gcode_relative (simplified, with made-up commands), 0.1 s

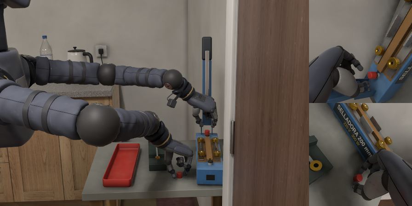R 590 -81 14, 4 1 -100, 96 27 4, 10, tips 15 30 123, 15 67 125, 6 44 65, -10 41 58, -22 40 52. L 738 118 110, 23 37 -90, -88 47 -3, 15, tips 15 -25 124, 15 -68 125, 6 -44 74, -10 -41 66, -21 -39 59. Base. Camera 374 -1163 525, 13 96 -24, 99 -14 -2

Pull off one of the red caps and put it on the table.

T1 G91 G1 X0.0 Y0.0 Z0.0 A0.0 B0.0 C0.0 S20.5
T1 M100 (middle) 0.0 -0.4 2.2
T1 M100 (ring) 0.0 -0.8 2.1
T1 M100 (little) 0.5 -0.5 1.5
T2 G91 G1 X0.0 Y0.0 Z0.0 A0.0 B0.0 C0.0 S15.1
